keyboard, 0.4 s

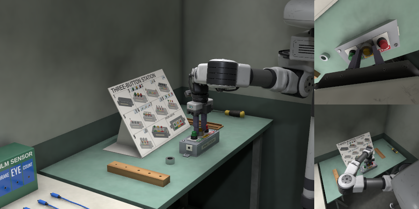R 165 596 1692, 0 100 -1, 71 0 70, 34. Camera 675, 0 28 96, 100 1 0

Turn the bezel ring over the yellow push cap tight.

> e51 x9
